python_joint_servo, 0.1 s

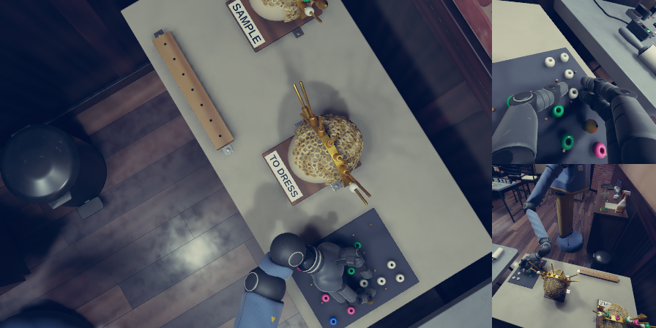R joints -10 49 5 79 34 -91 142, 426 -1020 26, -33 -72 -61, -94 16 31, 20, tips 0 -22 176, 15 21 178, -15 21 178. Torso joints 786. Base. Camera 574 -757 1520, 9 1 -100, -2 -100 -1
arm.servo_j([-0.179, 0.861, 0.080, 1.371, 0.592, -1.588, 2.479])
arm.gripper.move(0.020)
arm.move_thumb(0.000, -0.022, 0.176)
arm.move_index(0.015, 0.021, 0.178)
arm.move_middle(-0.015, 0.021, 0.178)
torso.move(0.786)
base.move(0.000, 0.000, 0.000)

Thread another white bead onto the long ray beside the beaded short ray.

arm.servo_j([-0.179, 0.860, 0.082, 1.369, 0.591, -1.587, 2.478])
arm.gripper.move(0.012)
arm.move_thumb(0.000, -0.018, 0.176)
arm.move_index(0.015, 0.016, 0.178)
arm.move_middle(-0.015, 0.017, 0.178)
